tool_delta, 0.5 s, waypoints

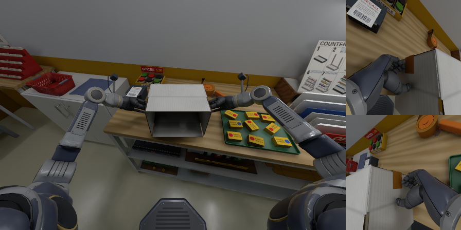R 172 420 440, -92 34 -19, 4 56 83, 46, tips 15 17 125, 21 78 126, 4 78 125, -13 78 122, -28 80 109. L -127 420 437, 92 34 -19, 4 -56 -83, 47, tips 15 -16 124, 21 -78 125, 4 -78 125, -12 -79 122, -27 -80 109. Base. Head 0 47. Camera 566, 0 74 67, 100 0 0

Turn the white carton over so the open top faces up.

R491504512519511549502t502498500i501499499m500501500r500500500l500500500 L490493506481510451499t506499500i501500500m500500500r500500500l500499500 B500500500
